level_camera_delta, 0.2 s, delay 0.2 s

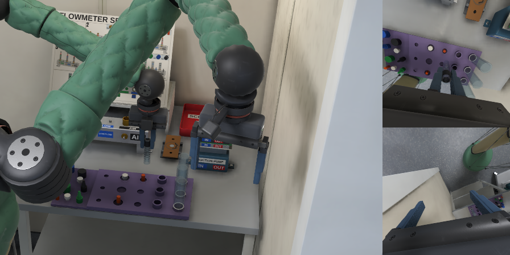R 114 707 960, 0 100 0, -96 0 28, 110. L -58 1103 1604, 0 100 0, 100 0 -8, 19. Base. Camera 1272, 4 54 84, 100 -7 0

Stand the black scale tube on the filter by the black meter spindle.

R500500499500500500500 L465478591500500500495 B500500500
